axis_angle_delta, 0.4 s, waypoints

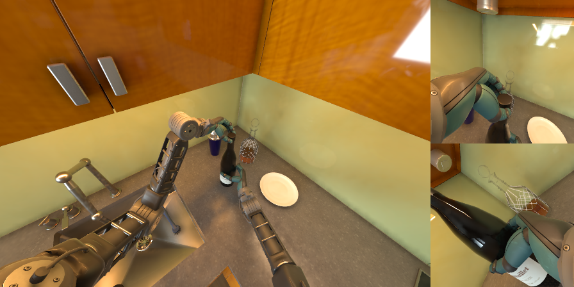R 617 273 123, -3 100 0, 100 3 1, 79, tips 15 5 124, 21 103 125, 4 94 126, -13 95 122. L 617 270 345, 36 -56 -75, -90 -42 -13, 27, tips 16 -27 124, 24 -70 125, 6 -68 125, -10 -41 64. Base. Camera 225 50 741, 57 44 -70, 61 -79 0

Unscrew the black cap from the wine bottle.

right position: 0.1 0.1 0.0; rotation: -0.57 0.82 -0.01 0.3; gripper: 6.4; thumb: 0.4 4.6 -1.0; index: 0.0 -1.5 0.4; middle: 0.0 -1.3 -0.1; ring: 0.0 -0.5 0.0
left position: -0.1 -0.1 0.1; rotation: 0.00 0.01 1.00 23.2; gripper: 1.2; thumb: 0.2 -2.9 -1.1; index: -0.2 1.7 -0.4; middle: -0.1 1.6 -0.5; ring: 0.0 0.0 -0.4
base: 0.0 0.0 0.0
